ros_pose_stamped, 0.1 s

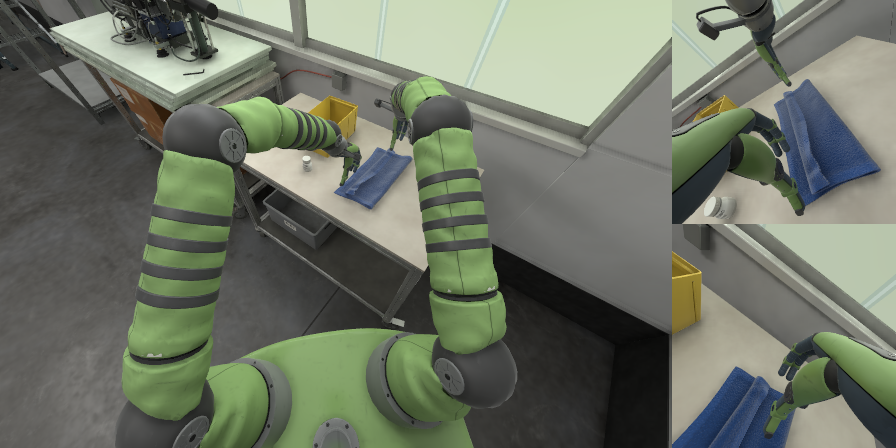R 836 -364 877, -4 4 -100, 79 -61 -6, 64, tips 15 1 145, 23 80 144, 6 80 144. L 691 -148 869, -1 1 -100, -78 62 1, 65, tips 15 0 145, 23 -80 144, 6 -80 144. Camera 46 -12 1520, 56 -8 -82, -15 -99 0
right_pose: {position: {x: 0.8364, y: -0.3639, z: 0.8770}, orientation: {x: -0.899, y: -0.438, z: 0.011, w: 0.028}}
right_gripper: {position: 0.0639}
right_thumb: {thumb_x: 0.0151, thumb_y: 0.0014, thumb_z: 0.1451}
right_index: {index_x: 0.0227, index_y: 0.0804, index_z: 0.1438}
right_middle: {middle_x: 0.0060, middle_y: 0.0803, middle_z: 0.1436}
left_pose: {position: {x: 0.6911, y: -0.1483, z: 0.8691}, orientation: {x: 0.433, y: -0.901, z: -0.007, w: 0.002}}
left_gripper: {position: 0.0648}
left_thumb: {thumb_x: 0.0149, thumb_y: -0.0004, thumb_z: 0.1452}
left_index: {index_x: 0.0231, index_y: -0.0801, index_z: 0.1438}
left_middle: {middle_x: 0.0065, middle_y: -0.0803, middle_z: 0.1441}

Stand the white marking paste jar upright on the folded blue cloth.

right_pose: {position: {x: 0.8037, y: -0.3832, z: 0.9186}, orientation: {x: -0.891, y: -0.454, z: 0.007, w: 0.020}}
right_gripper: {position: 0.0646}
right_thumb: {thumb_x: 0.0149, thumb_y: 0.0005, thumb_z: 0.1447}
right_index: {index_x: 0.0227, index_y: 0.0807, index_z: 0.1439}
right_middle: {middle_x: 0.0060, middle_y: 0.0804, middle_z: 0.1435}
left_pose: {position: {x: 0.7258, y: -0.1044, z: 0.8871}, orientation: {x: 0.445, y: -0.895, z: 0.033, w: -0.018}}
left_gripper: {position: 0.0653}
left_thumb: {thumb_x: 0.0151, thumb_y: 0.0001, thumb_z: 0.1452}
left_index: {index_x: 0.0230, index_y: -0.0803, index_z: 0.1437}
left_middle: {middle_x: 0.0065, middle_y: -0.0804, middle_z: 0.1443}
